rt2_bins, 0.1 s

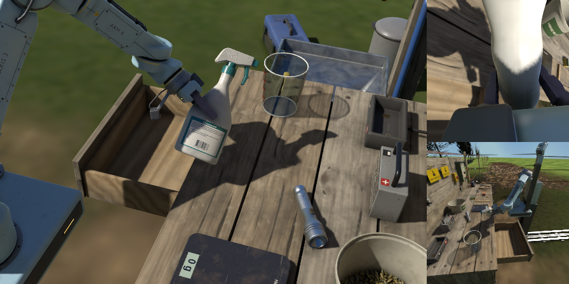R 422 422 995, 77 -16 -62, 36 -69 62, 55. Base. Camera 682 -504 1756, -19 73 -66, 96 29 4

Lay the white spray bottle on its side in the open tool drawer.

0 117 132 121 116 133 132 93 128 128 128
